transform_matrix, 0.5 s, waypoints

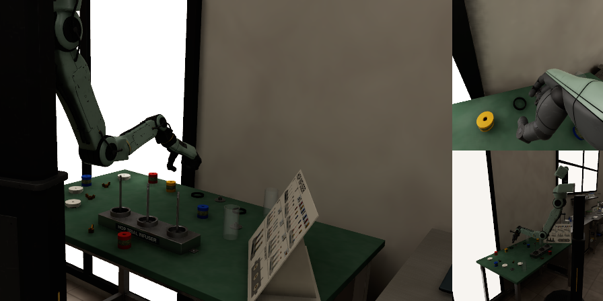R 738 -141 121, 31 15 -94, 45 -89 0, 36, tips 20 18 136, 20 94 137, 8 52 89, -13 48 79. Base. Camera -1078 -795 660, 94 25 -23, 27 -96 5
matrix: 0.835 0.453 0.312 0.738 0.426 -0.892 0.153 -0.141 0.348 0.005 -0.938 0.121; gripper: 0.036; thumb: 0.020 0.018 0.136; index: 0.020 0.094 0.137; middle: 0.008 0.052 0.089; ring: -0.013 0.048 0.079
base: 0.000 0.000 0.000

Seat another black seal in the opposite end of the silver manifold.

matrix: 0.749 0.601 0.278 0.787 0.566 -0.799 0.203 -0.184 0.344 0.005 -0.939 0.056; thumb: 0.020 0.018 0.135; middle: 0.008 0.052 0.090
